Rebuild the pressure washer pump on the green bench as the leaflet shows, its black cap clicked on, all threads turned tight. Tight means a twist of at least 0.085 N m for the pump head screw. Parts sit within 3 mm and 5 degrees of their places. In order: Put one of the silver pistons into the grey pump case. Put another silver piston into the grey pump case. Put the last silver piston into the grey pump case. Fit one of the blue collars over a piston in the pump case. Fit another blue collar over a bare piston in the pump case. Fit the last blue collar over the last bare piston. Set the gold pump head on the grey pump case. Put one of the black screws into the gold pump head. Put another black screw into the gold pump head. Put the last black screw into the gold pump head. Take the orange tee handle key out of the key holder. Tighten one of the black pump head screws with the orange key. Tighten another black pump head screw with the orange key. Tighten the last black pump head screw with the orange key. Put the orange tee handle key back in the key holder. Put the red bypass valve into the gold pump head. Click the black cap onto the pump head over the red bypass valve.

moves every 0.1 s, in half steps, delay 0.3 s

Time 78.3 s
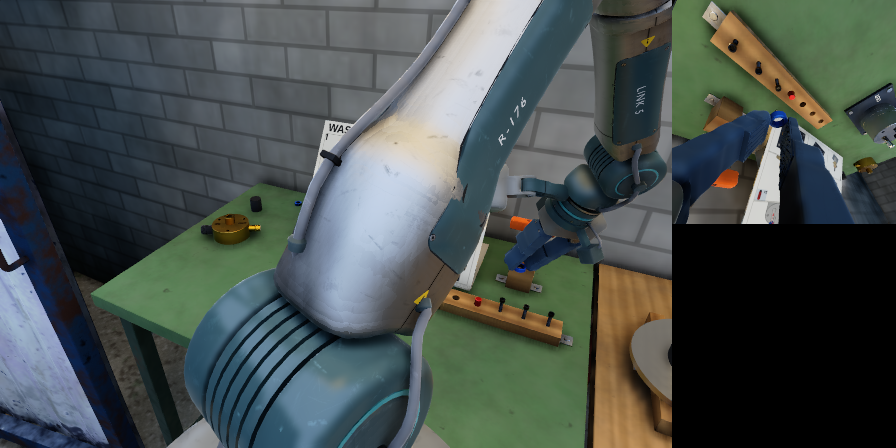C531 R568614408471589534404473489017e542483345

R378494523501474503500
R378496523499476502500
R377498524499478502500
R377498524499480502500
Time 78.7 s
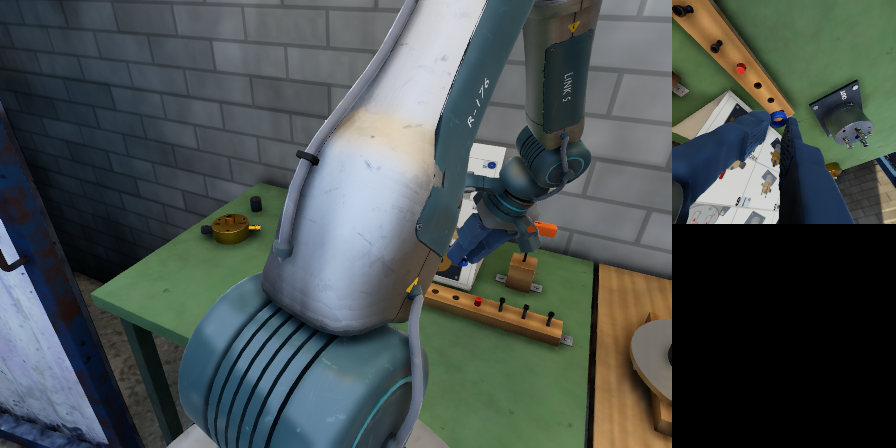C531 R543613412465589528408473472017e531479349

R380500523501482503500
R380502521501484503500
R384506523501486503500
R391510522502488501500
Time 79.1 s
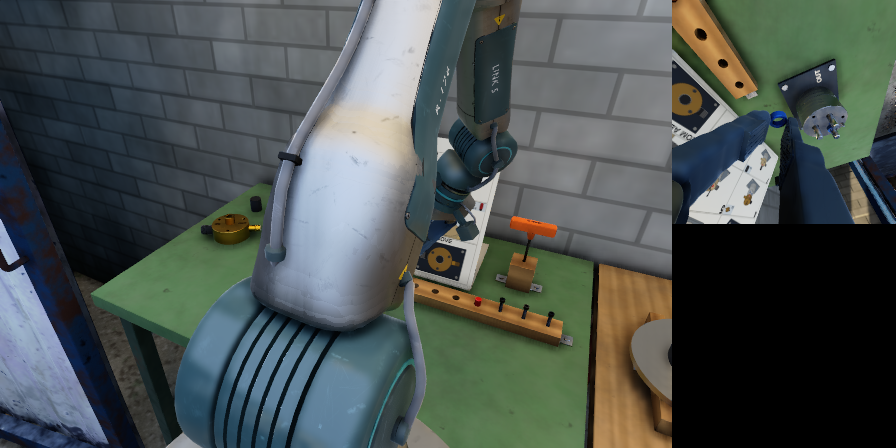C531 R519613417461590521413472459017e520477354

R418514515502490501500
R449516509
R477512503499498502500
hold
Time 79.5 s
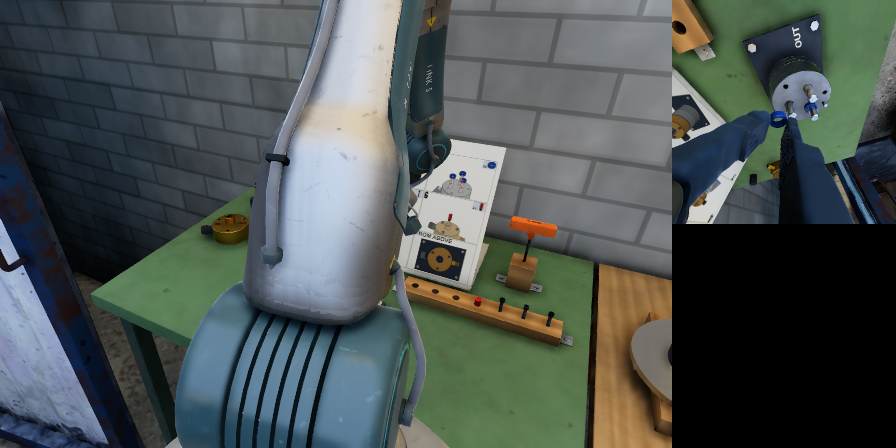C531 R496615422459589518418472451017e509477360

R499498497
hold
hold
hold
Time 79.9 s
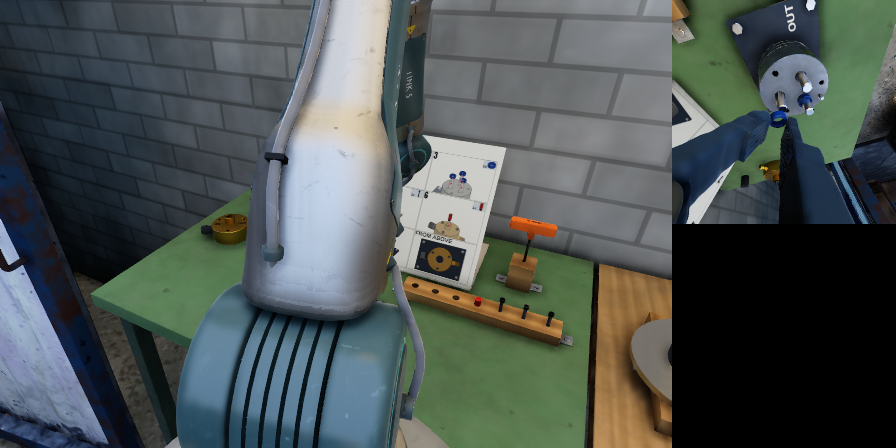C531 R492618423458589517419472449017e506479363

hold
hold
R503498497
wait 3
R495506491499498502500
R493512486498498504500
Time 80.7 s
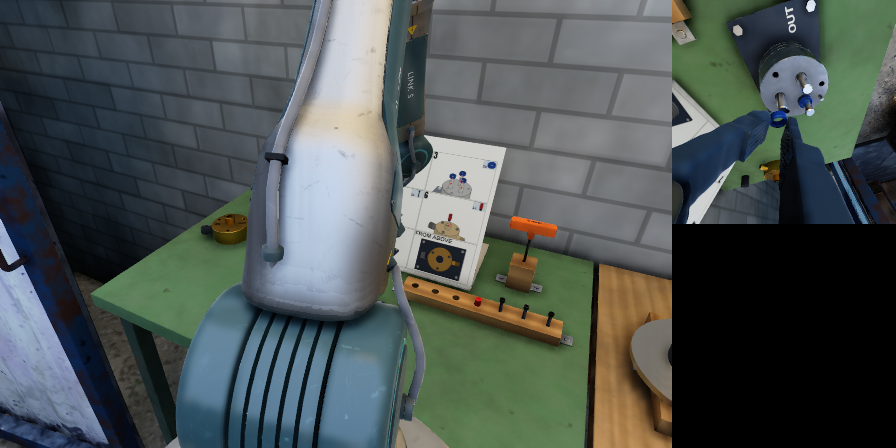C531 R492618423458589517419471449017e506479363

R494518489
R498520495
R499522497
R501524498
R501516498
